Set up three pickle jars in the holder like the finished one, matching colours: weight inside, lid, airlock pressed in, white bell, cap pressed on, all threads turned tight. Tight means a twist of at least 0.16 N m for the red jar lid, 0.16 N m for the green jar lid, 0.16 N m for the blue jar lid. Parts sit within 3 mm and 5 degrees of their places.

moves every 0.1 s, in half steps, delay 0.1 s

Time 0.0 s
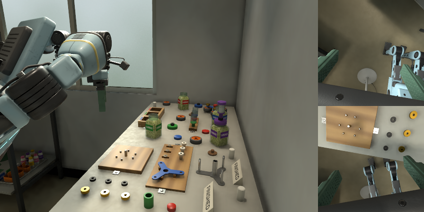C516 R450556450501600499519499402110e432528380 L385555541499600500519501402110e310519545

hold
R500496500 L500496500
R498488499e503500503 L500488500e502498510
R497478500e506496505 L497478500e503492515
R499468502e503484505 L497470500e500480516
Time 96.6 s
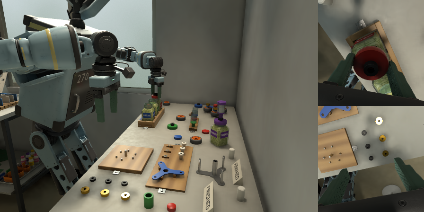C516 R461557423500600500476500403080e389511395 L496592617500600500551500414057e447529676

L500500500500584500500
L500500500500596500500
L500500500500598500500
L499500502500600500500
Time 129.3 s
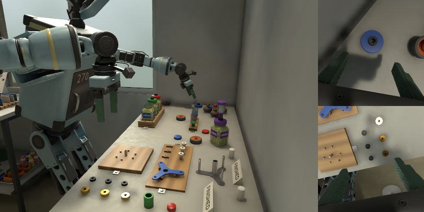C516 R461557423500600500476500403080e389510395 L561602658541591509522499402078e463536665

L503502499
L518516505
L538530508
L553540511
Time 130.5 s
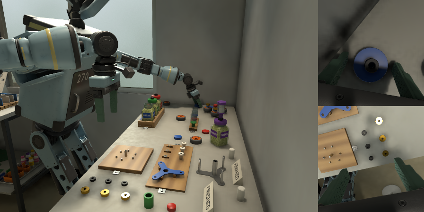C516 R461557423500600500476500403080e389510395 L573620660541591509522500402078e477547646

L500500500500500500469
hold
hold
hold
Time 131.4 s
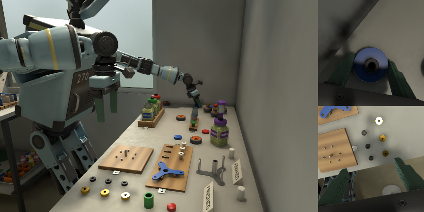C516 R461557423500600500476500403080e389510395 L573616660542590509522500402057e475544650

L475402474500510500500
L456410455500518500500
L442424437500524500500
L428450421499530502500
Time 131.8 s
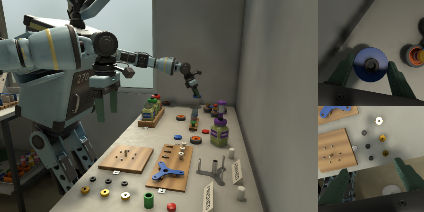C516 R461556423500600500476500403080e389511395 L566597653543590505511501401057e466534664

L421468413499534502500
L417478408499536502500
L414478404499536502500
L414480404499536502500
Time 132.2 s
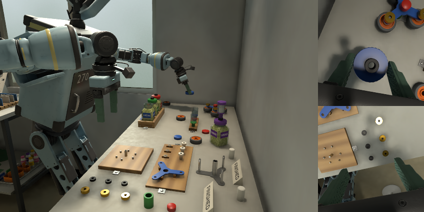C516 R461557423500600500476500403080e389511395 L549589634542590495487501401057e456530672

L414480404500536500500
L414480404500536500500
L413480406499536502500
L413482406499536502500e496490503
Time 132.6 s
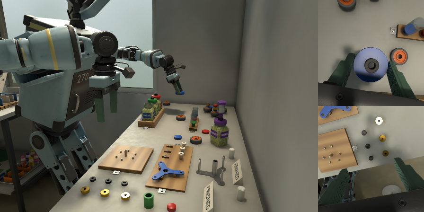C516 R461557423500600500476500403080e389511395 L530585613540590484461501408057e452527674

L413482406500536500500e503494499
L412484404500538500500e513504493
L413488406499536502500e521514486
L413492406499536502500e531518480
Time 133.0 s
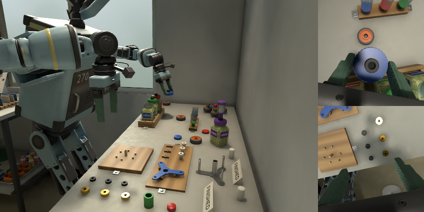C516 R461557423500600500476500403080e389511395 L511581593534590474438501421057e454527673

L413494406499536502500
L418506413500534500500
L429516423500530500500
L449528445499520502500
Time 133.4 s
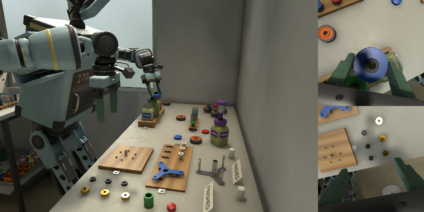C516 R461556423500600500476500403080e389511395 L493581574526590466420501440057e463534666

L473532470499512502500
L488522487500506500500
hold
hold
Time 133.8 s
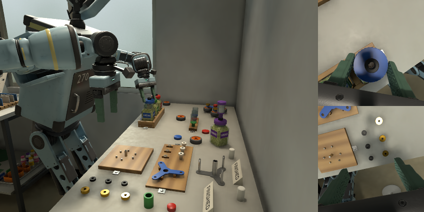C516 R461556423500600500476500403080e389511395 L487586568523591464415500447057e465538664

L500500500
hold
L499500502
L499502502
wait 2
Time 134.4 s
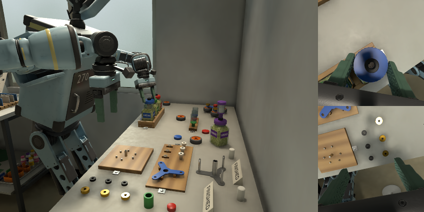C516 R461557423500600500476500403080e389511395 L487586568523591464416500446057e464538664

hold
L499500502
L499502502
L499504502
L499506502
L499506502
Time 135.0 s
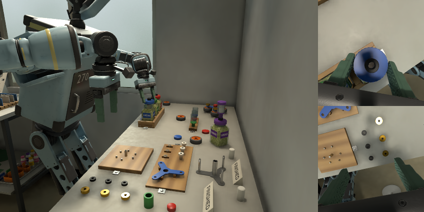C516 R461557423500600500476500403080e389511395 L487587568523591464416500446057e464538664

L499504502
L499504502
L499504502
L498506504
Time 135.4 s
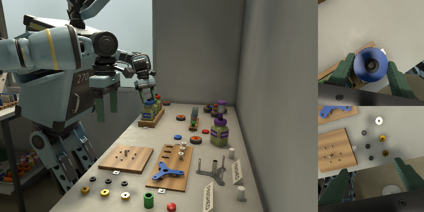C516 R461557423500600500476500403080e389511395 L486588568523591464416500446057e464538665

hold
L499504502
L499506502
L500500500
